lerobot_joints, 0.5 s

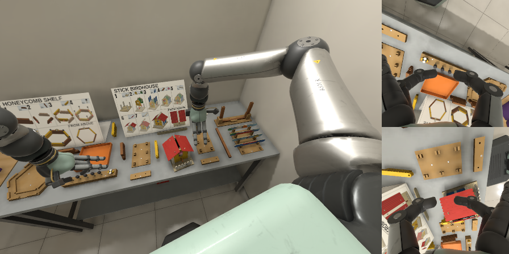R joints 107 40 -117 99 -72 10 -17, 547 -245 154, 1 0 -100, -96 27 0, 30, tips 0 -25 129, 23 102 129, 0 23 131, -23 103 129. L joints 113 51 -121 111 -73 9 68, 493 291 163, 0 0 -100, -18 98 0, 28, tips 0 24 129, 23 -103 129, 0 -22 130, -23 -101 131. Torso joints 737. Base. Camera 129 -31 683, 62 -27 -74, -39 -92 0
{"right_j1.pos": 107.2, "right_j2.pos": 40.3, "right_j3.pos": -116.8, "right_j4.pos": 98.9, "right_j5.pos": -72.2, "right_j6.pos": 10.2, "right_j7.pos": -17.2, "right_grip.pos": 24, "right_thumb_x.pos": 0.0, "right_thumb_y.pos": -24.7, "right_thumb_z.pos": 129.2, "right_index_x.pos": 23.0, "right_index_y.pos": 102.4, "right_index_z.pos": 129.1, "right_middle_x.pos": 0.0, "right_middle_y.pos": 22.7, "right_middle_z.pos": 130.6, "right_ring_x.pos": -23.0, "right_ring_y.pos": 102.8, "right_ring_z.pos": 129.1, "left_j1.pos": 113.3, "left_j2.pos": 50.9, "left_j3.pos": -121.3, "left_j4.pos": 111.3, "left_j5.pos": -72.6, "left_j6.pos": 8.6, "left_j7.pos": 68.4, "left_grip.pos": 22, "left_thumb_x.pos": 0.0, "left_thumb_y.pos": 23.6, "left_thumb_z.pos": 128.9, "left_index_x.pos": 23.0, "left_index_y.pos": -102.6, "left_index_z.pos": 129.1, "left_middle_x.pos": 0.0, "left_middle_y.pos": -21.7, "left_middle_z.pos": 130.3, "left_ring_x.pos": -23.0, "left_ring_y.pos": -101.2, "left_ring_z.pos": 130.5, "t1.pos": 737.2, "forward.pos": 0.0, "left.pos": 0.0, "turn_left.pos": 0.0}

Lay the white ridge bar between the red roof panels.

{"right_j1.pos": 108.3, "right_j2.pos": 49.0, "right_j3.pos": -116.6, "right_j4.pos": 108.5, "right_j5.pos": -73.9, "right_j6.pos": 7.3, "right_j7.pos": -11.4, "right_grip.pos": 23, "right_thumb_x.pos": 0.0, "right_thumb_y.pos": -24.4, "right_thumb_z.pos": 129.1, "right_index_x.pos": 23.0, "right_index_y.pos": 102.5, "right_index_z.pos": 129.0, "right_middle_x.pos": 0.0, "right_middle_y.pos": 22.9, "right_middle_z.pos": 130.6, "right_ring_x.pos": -23.0, "right_ring_y.pos": 102.2, "right_ring_z.pos": 129.4, "left_j1.pos": 113.4, "left_j2.pos": 50.9, "left_j3.pos": -121.3, "left_j4.pos": 111.4, "left_j5.pos": -72.7, "left_j6.pos": 8.6, "left_j7.pos": 68.5, "left_grip.pos": 22, "left_thumb_x.pos": 0.0, "left_thumb_y.pos": 24.1, "left_thumb_z.pos": 128.9, "left_index_x.pos": 23.0, "left_index_y.pos": -101.9, "left_index_z.pos": 129.7, "left_middle_x.pos": 0.0, "left_middle_y.pos": -21.4, "left_middle_z.pos": 130.2, "left_ring_x.pos": -23.0, "left_ring_y.pos": -103.6, "left_ring_z.pos": 128.1, "t1.pos": 737.2, "forward.pos": 19.0, "left.pos": -17.5, "turn_left.pos": 5.1}
